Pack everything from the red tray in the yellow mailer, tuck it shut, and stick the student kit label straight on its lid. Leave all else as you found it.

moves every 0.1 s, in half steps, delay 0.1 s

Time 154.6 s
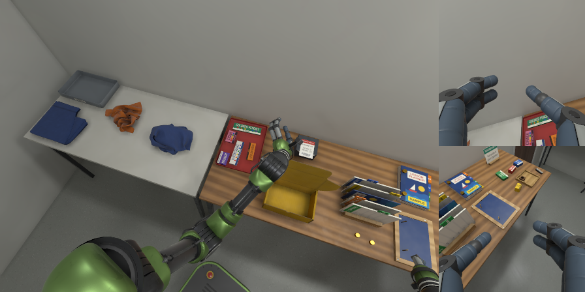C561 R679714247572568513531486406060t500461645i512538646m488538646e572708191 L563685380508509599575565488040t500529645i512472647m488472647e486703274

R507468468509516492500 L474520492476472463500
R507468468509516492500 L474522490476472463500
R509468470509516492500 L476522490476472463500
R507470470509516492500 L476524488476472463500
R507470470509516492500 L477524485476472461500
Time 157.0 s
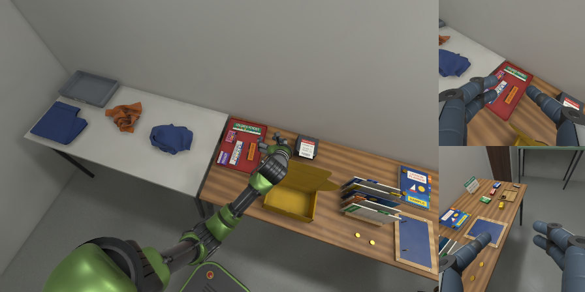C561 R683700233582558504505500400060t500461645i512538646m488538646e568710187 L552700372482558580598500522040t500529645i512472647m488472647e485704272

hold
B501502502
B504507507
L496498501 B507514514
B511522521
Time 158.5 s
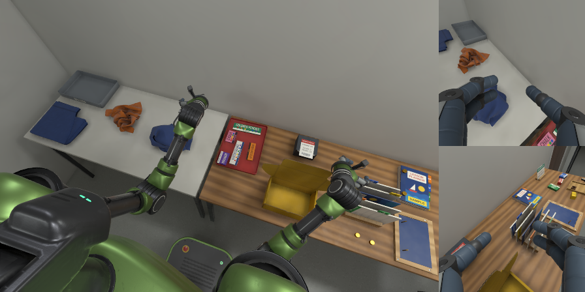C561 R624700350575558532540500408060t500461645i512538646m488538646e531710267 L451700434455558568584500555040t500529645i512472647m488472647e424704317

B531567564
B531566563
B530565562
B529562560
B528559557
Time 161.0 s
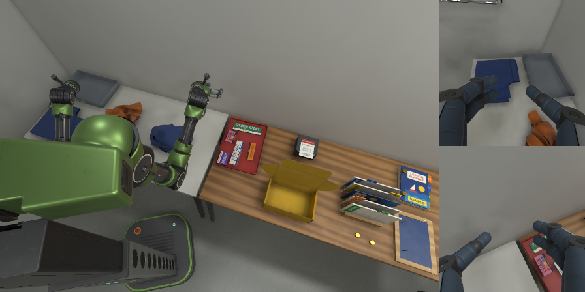C561 R494712456552558562577500436060t500461645i512538646m488538646e448719340 L302712454429558541550500586040t500529645i512472647m488472647e330714337

R498554498e500556502 L498556498e500554502
R498554498e500556502 L497556496e500554502
R498554498e500556502 L499556496e500556502
R499554496e500556502 L499554496e500556502
R499552496e500556502 L500554498e501556504
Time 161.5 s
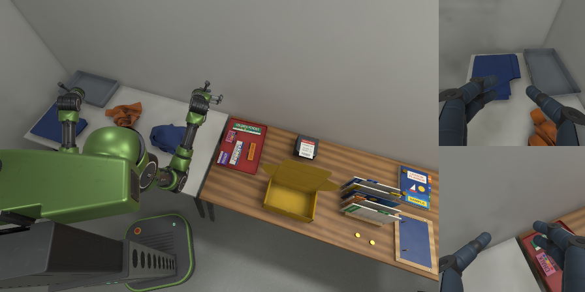C561 R494724456553558562577500436060t500461645i512538646m488538646e448731340 L302724454429558541550500586040t500529645i512472647m488472647e330726337

R499554496e500556502 L500554498e500556502
R498552498e501556504 L498552498e501554504
R498552498e501556504 L498554498e500554502
R498552498e501554504 L498554498e500554502
R500550498e501554504 L500552498e500554502
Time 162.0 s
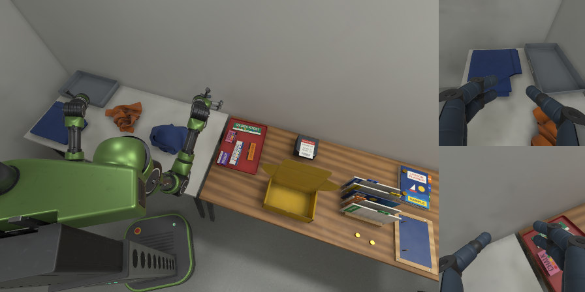C561 R494735456553558562577500436060t500461645i512538646m488538646e448742340 L302735454429558541550500586040t500529645i512472647m488472647e330737337

R500544498e503554506 L499544496e501552506
R500532498e503544508 L499532496e499544506
hold
hold
hold
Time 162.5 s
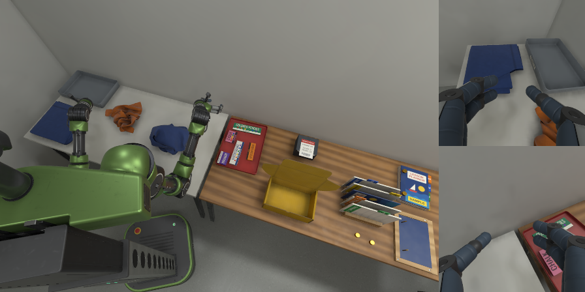C561 R494742457553558562577500436060t500461645i512538646m488538646e449752341 L302742454429558541550500586040t500529645i512472647m488472647e330747337

hold
R512510496500502500500t500501500i500499500m500499500
R527520494500506500500t500505500i500497500m500497500
R547538492500516502500t500500501i500499500m500499500
R562550492498528502500t500500501
R570558493498538502500t500498500
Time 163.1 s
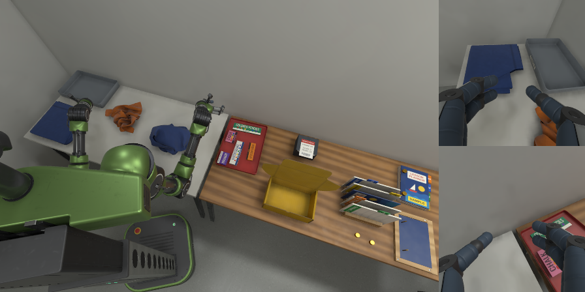C561 R499746456555558560574500432057t500463646i512537646m488537646e449752340 L302742454429558541550500586040t500529645i512472647m488472647e330747337

R570560493498544502500
R570560493498548502500
R568560493496548503500
R566560495495548505500
R566558495491548508500
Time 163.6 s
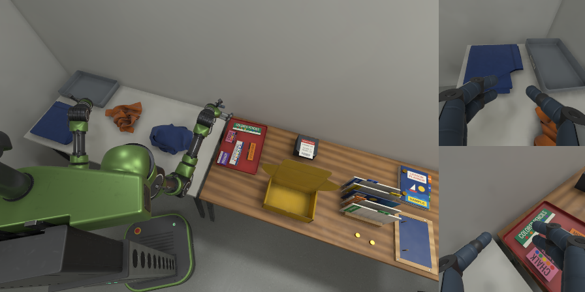C561 R512757455568560542552500415058t500462645i512537646m488537646e450752342 L302742454429558541550500586040t500529645i512472647m488472647e330747337

R566556495490546512500
R564554494488544516500
R562552494489544518500
R562550494489542520500
R560548494489542522500
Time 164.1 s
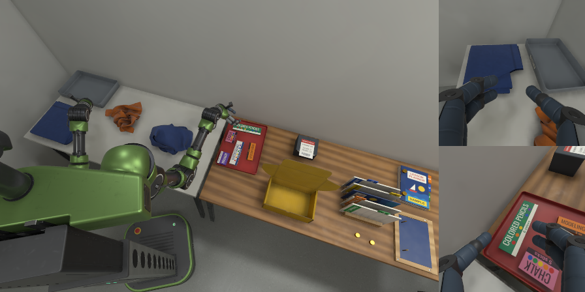C561 R527771453571570511520496402058t500462645i512537646m488537646e456746353 L302742454429558541550500586040t500529645i512472647m488472647e330747337

R560548494490540524500
R562552494490540524500
R562554496491538522500
R556552495495528517500
R546546495498518511500
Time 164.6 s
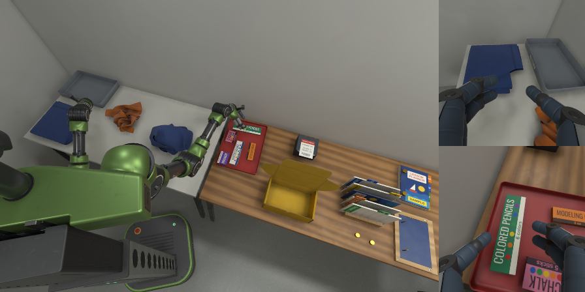C561 R538781452560579489495490401058t500462645i512537646m488537646e464738364 L302742454429558541550500586040t500529645i512472647m488472647e330747337

R528530496
R514514496
hold
hold
hold
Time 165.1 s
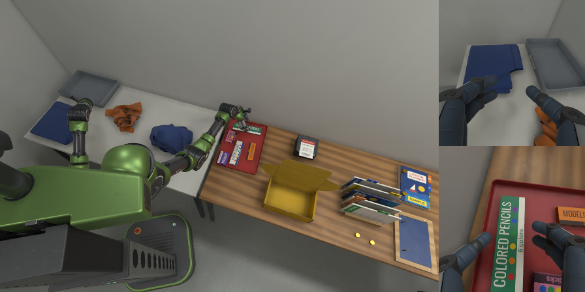C561 R544788452555582484488489401058t500462645i512537646m488537646e468733368 L302742454429558541550500586040t500529645i512472647m488472647e330747337

hold
hold
R496498501
hold
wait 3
R499510496t500499500i500501500m500501500
